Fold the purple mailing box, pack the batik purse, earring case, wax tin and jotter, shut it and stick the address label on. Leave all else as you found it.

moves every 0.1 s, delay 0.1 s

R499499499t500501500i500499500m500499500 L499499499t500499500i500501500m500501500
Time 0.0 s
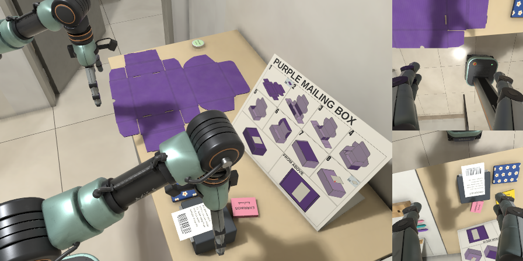C549 R508651325500600500477500597126t500425646i512574647m488574647e437614297 L429652426500600500523500403126t500575645i512426647m488426647e355622433

R496502491506504498500t500509500i500491500m500491500 L508501494496505498500t500495500i500505500m500505500
R491506478514510495500t500512500i500488500m500488500 L521505487490513495500i500505500m500505500
R483510466519513493500t500511499i500489499m500489499 L532508479486520493500t500495500i500504500m500504500
R476510463520513492500t500508499i500490499m500490499 L536509474485523491500t500493503i500505502m500505502
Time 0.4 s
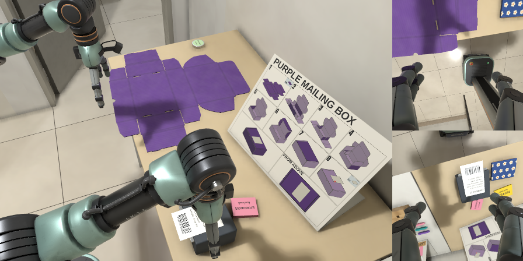C549 R504654317508598519490482598105t500438646i512560647m488560647e430625288 L439655421505599484503484401120t500569646i512432647m488432647e360626429

R468510466519510491500t500506500i500489500m500489500 L537510470486523489500t500499500i500501500m500501500
R459510469518507490500t500506500i500488500m500488500 L537511469486522487500t500494501i500506501m500506501
R451510480518505491500t500506500i500488500m500488500 L537511466487522486500t500484502i500513502m500513502
R449509496519503494500t500507500i500488500m500488500 L535510463488522485500t500503499i500498499m500498499
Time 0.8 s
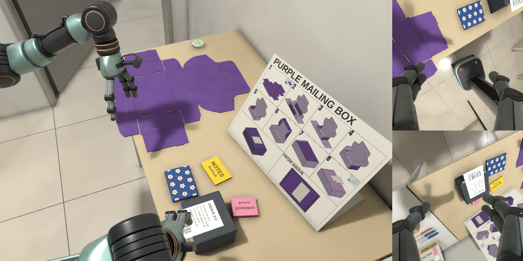C549 R487658307524588541495459591083t500446646i512546646m488546646e407641269 L454659407513592462468468411100t500558648i512441649m488441649e371632417

R446510505521503497500t500508500i500488500m500488500 L536510458488523484500t500508498
R443511507522505498500t500509500i500488500m500488500 L537510455489522483500
R441511504523508499500t500509500i500488500m500488500 L536511451490521482500
R439510500523510500500t500509500i500495500m500495500 L533511447490521481500
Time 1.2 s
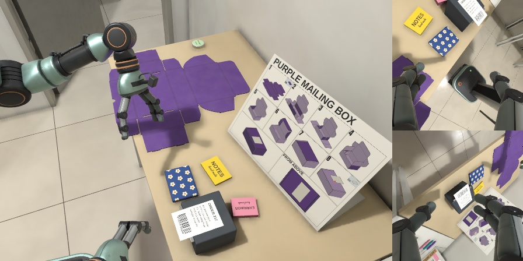C549 R467662311530573561500436577061t500455646i512533647m488533647e377645256 L468663390518582445439466429118t500568646i512433647m488433647e382636403

R438510495522512502500t500509500i500495500m500495500 L532510443491521480500
R440510491521515503500t500512500 L530510440492521479500
R444510487520517504500t500501500i500499500m500499500 L529511437492520478500
R448510482519520505500t500508499i500492499m500492499 L527512434492520478500
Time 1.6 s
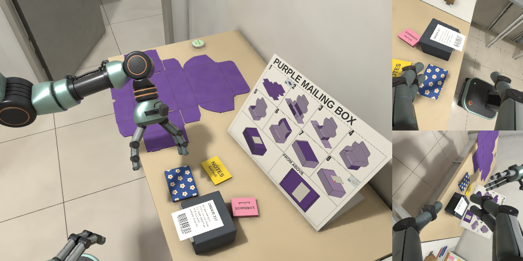C549 R443665308542554573516417553046t500466646i512529647m488529647e343631241 L481668365521568429413480456119t500569646i512433647m488433647e392636388

R461508482514517505500t500504500i500499500m500499500 L524511431493519478500
R480505489507510503500t500505500 L521511428493519477500
R495501497t500508498i500495499m500495499 L515509442495515481500
Rt500501500i500501500m500501500 L508504469
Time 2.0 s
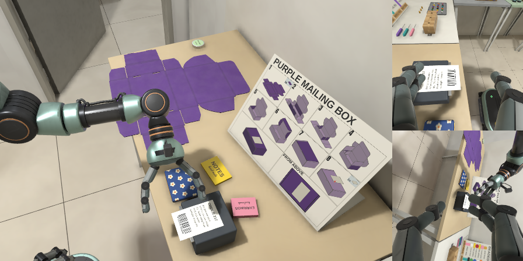C549 R433667303551547572527412538037t500472645i512526646m488526646e330620237 L489672337519554418402505481119t500569646i512433647m488433647e400632374

L501500494500501497500
hold
hold
hold
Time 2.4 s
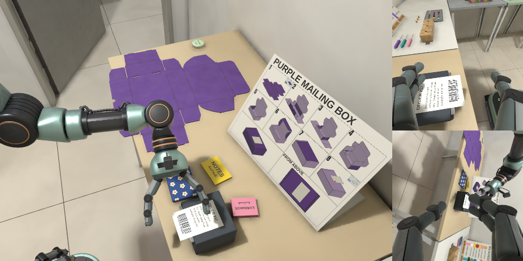C549 R433667303551547572527412539039t500471645i512527646m488527646e330620237 L490672335519553418402507482119t500569646i512433647m488433647e400632373

hold
R499499500
L498499501
hold
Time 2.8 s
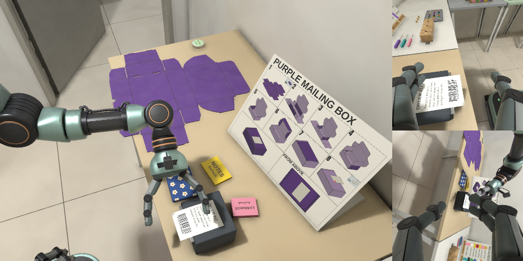C549 R433667303551547572527412539039t500471645i512528646m488528646e330620237 L490672335519553418402507482119t500569646i512433647m488433647e400632373

hold
L499499500
hold
B501504500
B502510501
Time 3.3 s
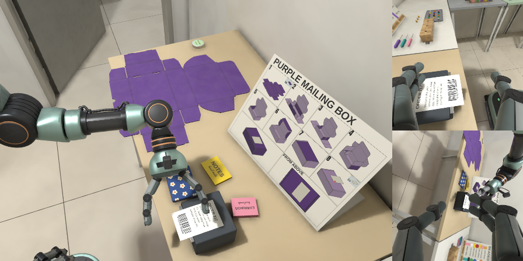C549 R433667303551547572527412539039t500471645i512528646m488528646e330620238 L490672335519553418402507482119t500569646i512433647m488433647e400632373

B503518501
R498499503 B504526501
B505533502
B506540503
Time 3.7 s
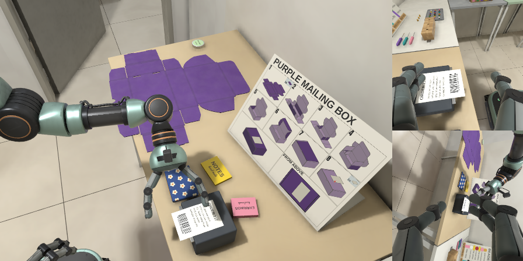C549 R433667311550547572527412538039t500471645i512528646m488528646e330620248 L489672343519554418402507482119t500569646i512433647m488433647e399632383

B507547503
B508554503
B509558503
B510562503
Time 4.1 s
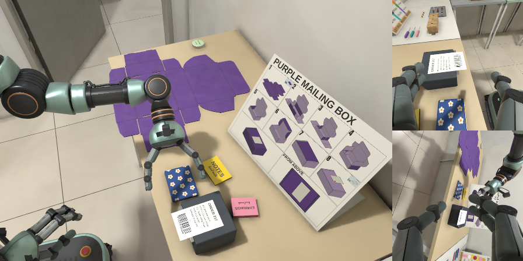C549 R431667332550547573527412539039t500471645i512528646m488528646e328620269 L487672365520554418402507481119t500569646i512433647m488433647e397632405

B511566504
B511569504
B511572504
B511576504
